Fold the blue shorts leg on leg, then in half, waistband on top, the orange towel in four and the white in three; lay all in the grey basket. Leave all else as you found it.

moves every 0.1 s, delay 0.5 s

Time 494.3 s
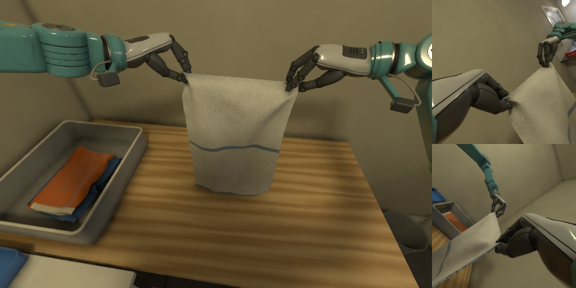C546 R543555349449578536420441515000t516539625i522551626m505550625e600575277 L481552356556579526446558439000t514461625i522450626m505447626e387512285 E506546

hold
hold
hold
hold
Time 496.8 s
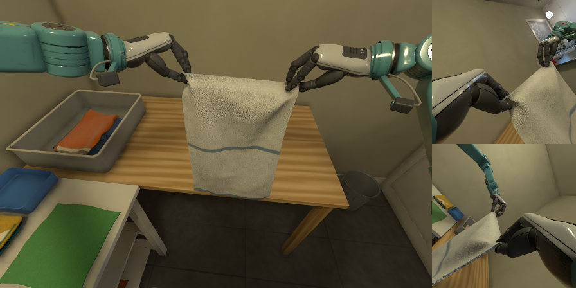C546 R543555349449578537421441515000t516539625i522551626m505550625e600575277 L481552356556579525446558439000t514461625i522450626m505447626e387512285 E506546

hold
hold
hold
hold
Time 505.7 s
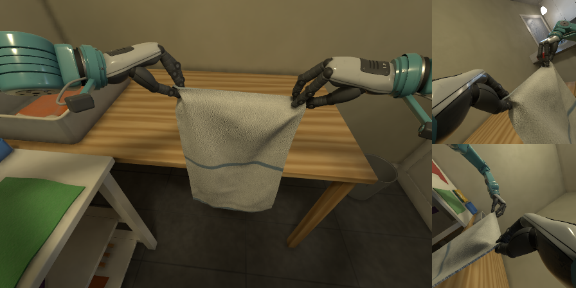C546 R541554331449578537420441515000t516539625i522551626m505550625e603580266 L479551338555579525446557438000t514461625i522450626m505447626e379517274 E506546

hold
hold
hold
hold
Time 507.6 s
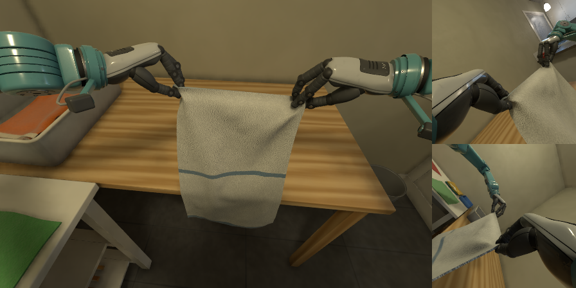C546 R541554331449578537420441515000t516539625i522551626m505550625e603580266 L479551338555579525446557438000t514461625i522450626m505447626e379517274 E506546

hold
hold
hold
hold
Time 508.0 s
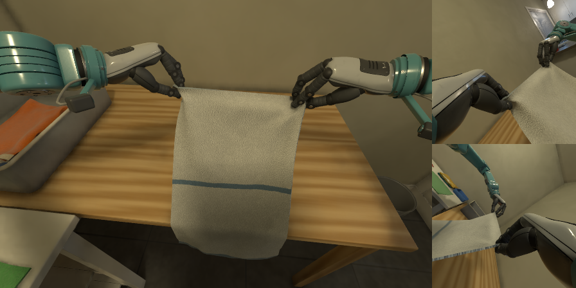C546 R541554331449578536420441515000t516539625i522551626m505550625e603580266 L479551338555579525446557438000t514461625i522450626m505447626e379517273 E506546

hold
hold
hold
hold
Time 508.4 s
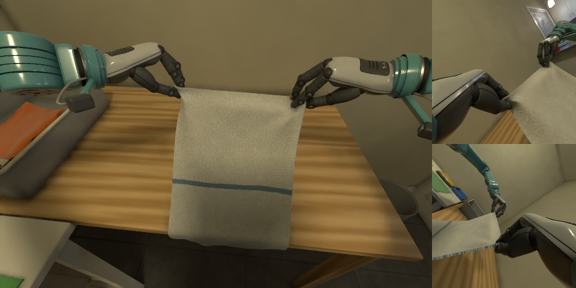C546 R541554331449578537420441515000t516539625i522551626m505550625e603580266 L479551339555579525446557438000t514461625i522450626m505447626e379517274 E506546

R500500500
L500500500
hold
hold
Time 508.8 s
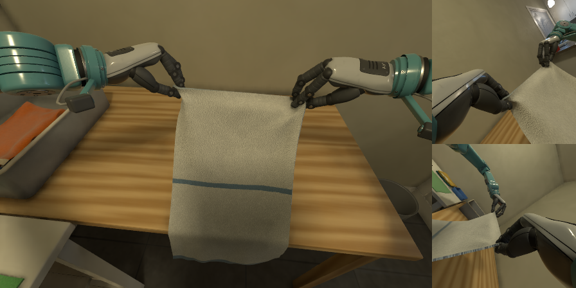C546 R541554331449578537420441515000t516539625i522551626m505550625e603580266 L479551338555579525446557438000t514461625i522450626m505447626e379517274 E506546

hold
hold
hold
hold
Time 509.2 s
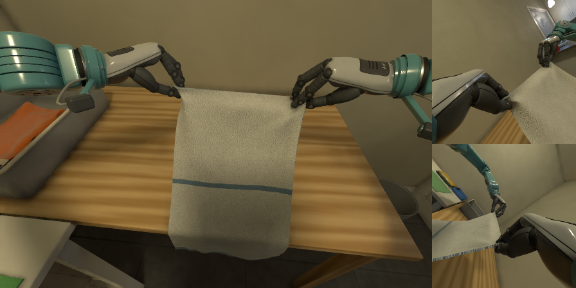C546 R541554331449578537420441515000t516539625i522551626m505550625e603580266 L479551338555579525446557438000t514461625i522450626m505447626e379517274 E506546

hold
hold
hold
hold
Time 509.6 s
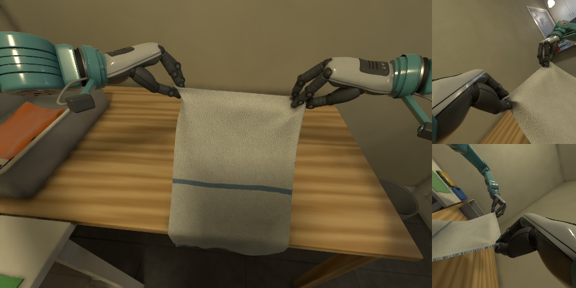C546 R541554331449578537420441515000t516539625i522551626m505550625e603580266 L479551339555579525446557438000t514461625i522450626m505447626e379517274 E506546

hold
hold
hold
hold
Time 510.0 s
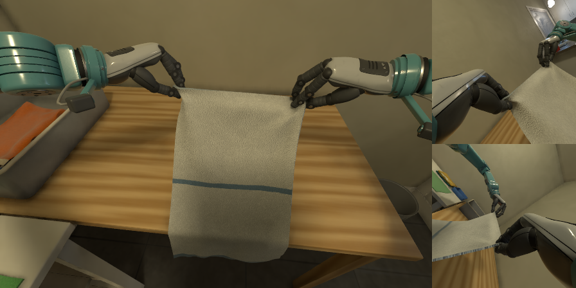C546 R541554331449578537420441515000t516539625i522551626m505550625e603580266 L479551339555579525446557438000t514461625i522450626m505447626e379517274 E506546

hold
hold
hold
hold
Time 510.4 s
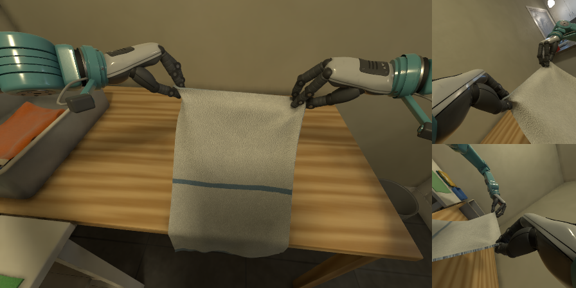C546 R541554331449578537420441515000t516539625i522551626m505550625e603580266 L479551339555579525446557438000t514461625i522450626m505447626e379517274 E506546

hold
hold
hold
hold
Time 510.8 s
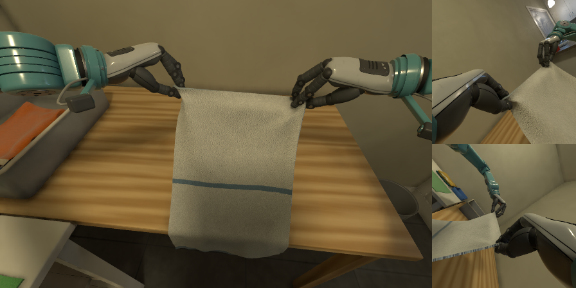C546 R541554331449578537420441515000t516539625i522551626m505550625e603580266 L479551339555579525446557438000t514461625i522450626m505447626e379517274 E506546

hold
hold
hold
hold
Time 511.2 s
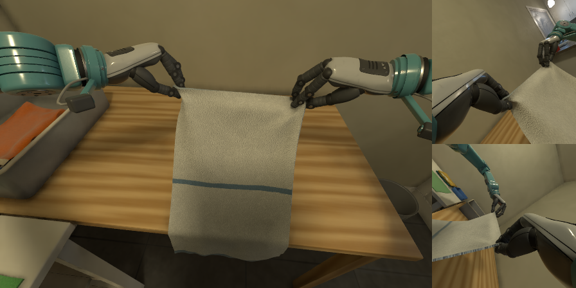C546 R541554331449578537420441515000t516539625i522551626m505550625e603580266 L479551339555579525446557438000t514461625i522450626m505447626e379517274 E506546

hold
hold
hold
hold
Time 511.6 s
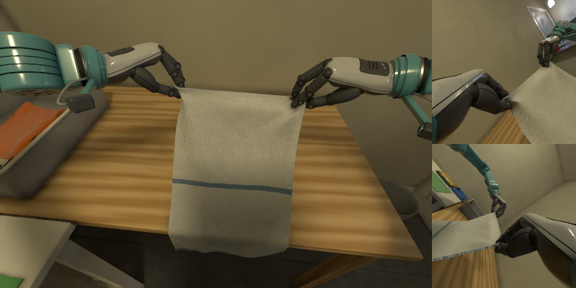C546 R541554331449578537420441515000t516539625i522551626m505550625e603580266 L479551339555579525446557438000t514461625i522450626m505447626e379517274 E506546

hold
hold
hold
hold
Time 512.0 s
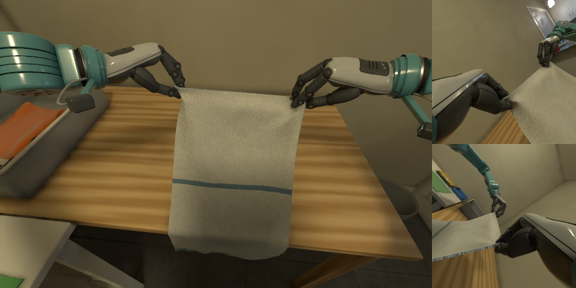C546 R541554331449578537420441515000t516539625i522551626m505550625e603580266 L479551339555579525446557438000t514461625i522450626m505447626e379517274 E506546

hold
hold
hold
hold
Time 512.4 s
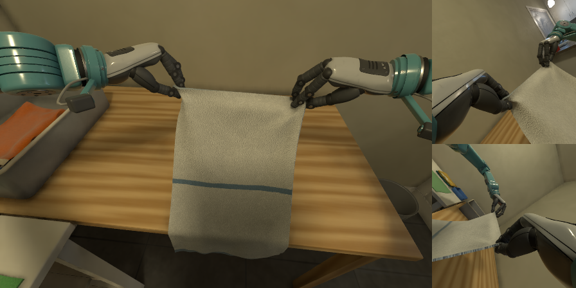C546 R541554331449578537420441515000t516539625i522551626m505550625e603580266 L479551339555579525446557438000t514461625i522450626m505447626e379517274 E506546

hold
hold
hold
hold
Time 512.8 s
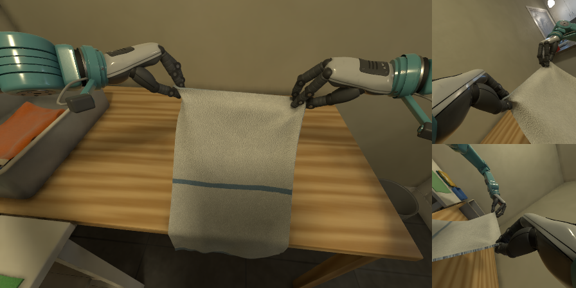C546 R541554331449578537420441515000t516539625i522551626m505550625e603580266 L479551339555579525446557438000t514461625i522450626m505447626e379517274 E506546

hold
hold
hold
R501502503503499499500 L500502503500499500500
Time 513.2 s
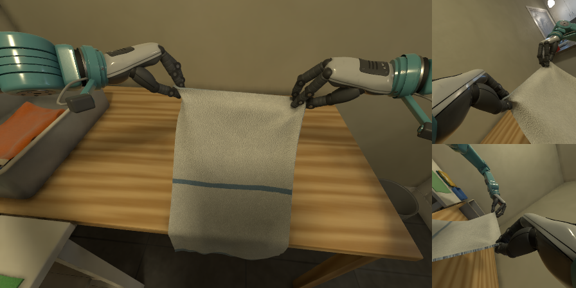C546 R541554331449578537420441515000t516539625i522551626m505550625e603580266 L479551339555579525446557438000t514461625i522450626m505447626e379517274 E506546

R501505507506498498500 L500505507501499500500
R501508510507498498500 L501508510501498500500
R501509511507498498500 L501509512501498500500
R501510513508498498500 L502510513
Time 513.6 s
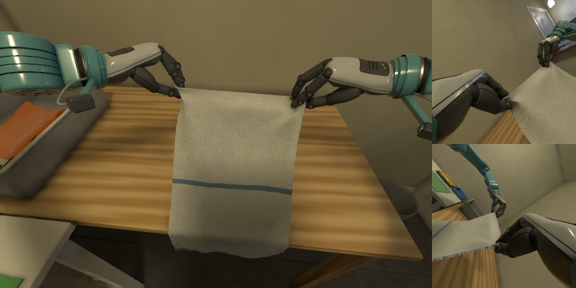C546 R541554331449578537420441515000t516539625i522551626m505550625e603580266 L479551339555579525446557438000t514461625i522450626m505447626e379517274 E506546

R502511515508498498500 L502511515501499500500
R502512516507498498500 L501512516501498500500
R502513517507498498500 L501513517501498500500
R502513518507498497500 L502514518502498500500
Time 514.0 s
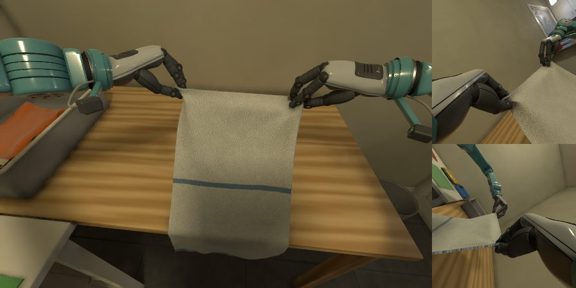C546 R541556335450576541419442508000t516539625i522551626m505550625e602581266 L480554342555579527447558438000t514461625i522450626m505447626e379520276 E506546

R502513519508498497500 L502514519
R502513519508498498500 L501514519501498501500
R502514519507498498500 L502514519501498501500
R502514518507498498500 L502514519501498500500
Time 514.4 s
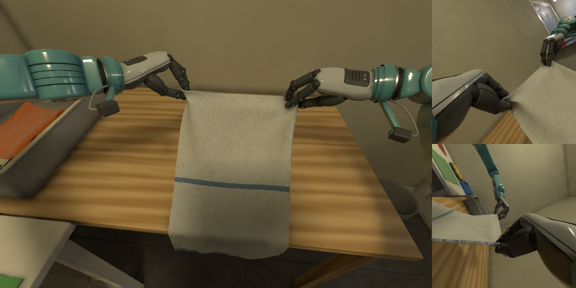C546 R542561341450573548417444499000t516539625i522551626m505550625e599582267 L481558348554579529449558437000t514461625i522450626m505447626e381524280 E506546

R502514518507498498500 L502514519501498500500
R502513518508498498500 L502513518
R502512518508498497500 L502513517502499500500
R503511516507498497500 L501512516502498500500
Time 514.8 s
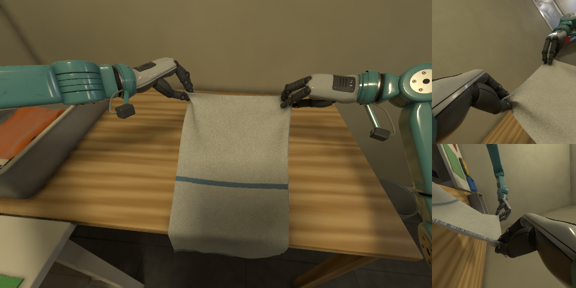C546 R543567350451568554416447490000t516539625i522551626m505550625e596583270 L481564356552579532450559437000t514461625i522450626m505447626e384530285 E506546

R502511515507498498500 L501511515
R502510513508498498500 L501510513501498500500
R502508511508498498500 L501509511501498500500
R501507509507498497500 L501507510501498500500
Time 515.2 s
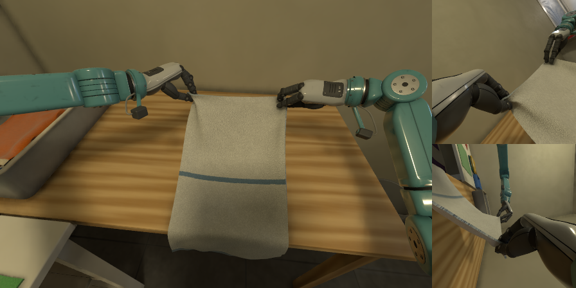C546 R543572358451564560415451482000t516539625i522551626m505550625e592582273 L482570364552579534451560437000t514461625i522450626m505447626e388535290 E506546

R501506507506498498500 L501505507501498500500
R501503504504499499500 L500503504
hold
hold
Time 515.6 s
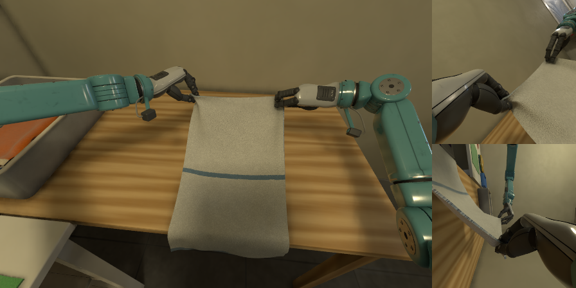C546 R544577364451558565414456474000t516539625i522551626m505550625e589581276 L483575370551578537452561436000t514461625i522450626m505447626e391540293 E506546

hold
R500501500
hold
hold
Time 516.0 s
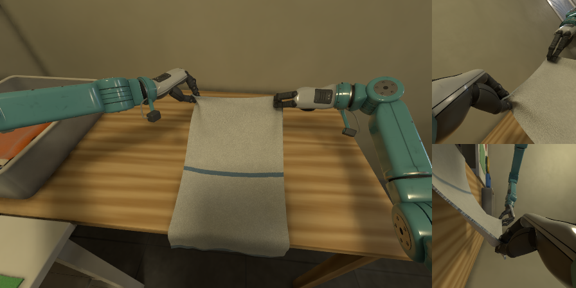C546 R545578366451554568414460469000t516539625i522551626m505550625e588580277 L483577373550578539454561436000t514461625i522450626m505447626e393543294 E506546

hold
hold
hold
hold
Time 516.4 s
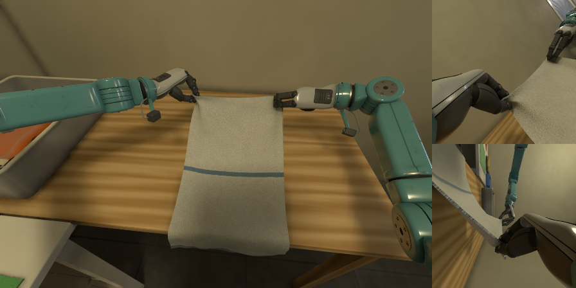C546 R544578366451555568414460469000t516539625i522551626m505550625e588580277 L483577373550578539454561436000t514461625i522450626m505447626e393543294 E506546

hold
hold
hold
hold
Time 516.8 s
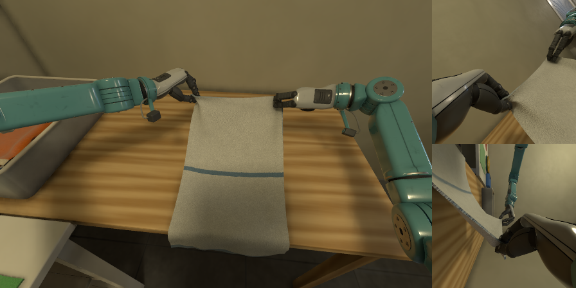C546 R544578366451555568414460469000t516539625i522551626m505550625e588580277 L483577373550578539454561436000t514461625i522450626m505447626e393543294 E506546

hold
hold
R501499503501500499500 L501499503
R501498506 L501498506501499500500
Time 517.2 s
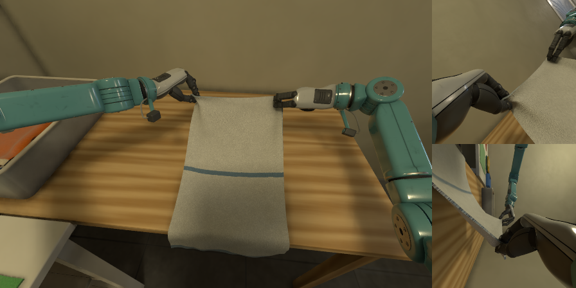C546 R544578366451555568414460469000t516539625i522551626m505550625e588580277 L483577373550578539454561436000t514461625i522450626m505447626e393543294 E506546

R501497509 L501497509
R501496510501500500500 L501497510501499500500
R501496511502500499500 L501497510
R502497510 L501497510501499500500
R501497509 L501497509
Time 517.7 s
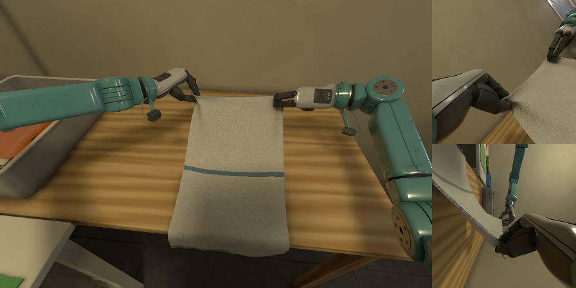C546 R545578367451554568413461469000t516539625i522551626m505550625e587580278 L483577374550578539454562436000t514461625i522450626m505447626e393543294 E506546

R501497507501500500500 L501498507501499500500
hold
hold
R500500500
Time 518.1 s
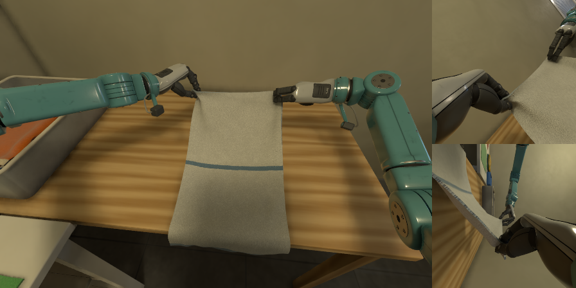C546 R545577372451554569413462468000t516539625i522551626m505550625e586576281 L484576378549577540455562436000t514461625i522450626m505447626e396543296 E506546

hold
hold
hold
hold
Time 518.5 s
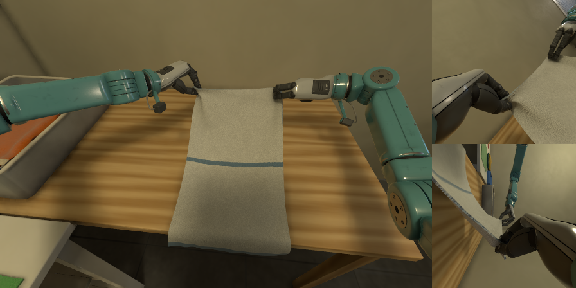C546 R545576374451553569413463468000t516539625i522551626m505550625e585573283 L484575380549577542455563436000t514461625i522450626m505447626e398543297 E506546

hold
hold
hold
hold
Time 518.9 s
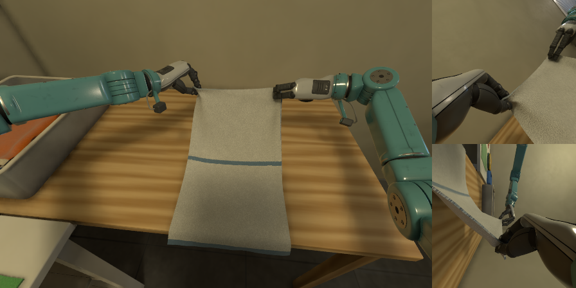C546 R545576374451553569413463468000t516539625i522551626m505550625e585573283 L484575380549577542455563436000t514461625i522450626m505447626e398543297 E506546

hold
hold
hold
hold
